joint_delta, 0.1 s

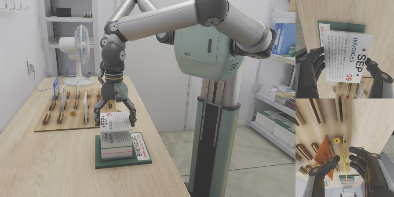R joints 11 128 -44 132 -27 20 -26, 330 -424 102, 17 29 -94, -86 52 0, 23, tips 0 -21 145, 23 19 146, 0 19 146, -23 19 147. L joints 112 0 -120 72 -68 30 -49, 591 -1 125, -1 0 -100, 86 -51 -1, 100, tips 0 61 145, 23 -57 147, 0 -57 147, -23 -57 147. Torso joints 774. Base. Camera 1026 614 485, -65 -68 -34, -73 68 3

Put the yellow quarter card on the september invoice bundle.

R500500500500500500500499t500500500i500500500m500500500r500500500 L498500500501501497502485t500488501i500506501m500506501r500507501 B500500500
